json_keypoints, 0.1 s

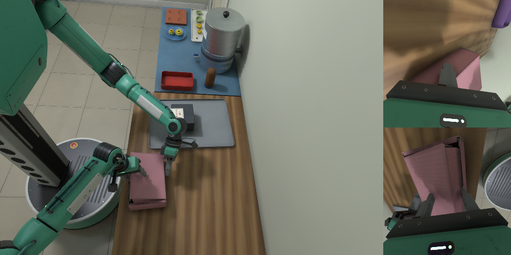R 491 -154 108, 32 8 -95, -92 -23 -33, 63. L 610 -100 53, -6 -74 -68, -5 -67 74, 0. Base. Camera 673 -496 1043, 1 55 -84, 99 12 9
{"right": {"points": [453.2, -164.0, 221.9, 529.0, -144.3, 122.0, 453.3, -163.7, 95.0]}, "left": {"points": [616.9, -11.9, 133.9, 609.9, -106.9, 60.2, 610.8, -93.4, 45.5]}, "base": [0.0, 0.0, 0.000]}

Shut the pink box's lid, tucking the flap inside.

{"right": {"points": [459.7, -162.6, 225.3, 529.4, -144.2, 119.9, 447.7, -165.0, 98.2]}, "left": {"points": [617.1, -12.0, 133.8, 609.9, -106.9, 60.1, 610.8, -93.5, 45.4]}, "base": [-0.1, 0.1, 0.000]}
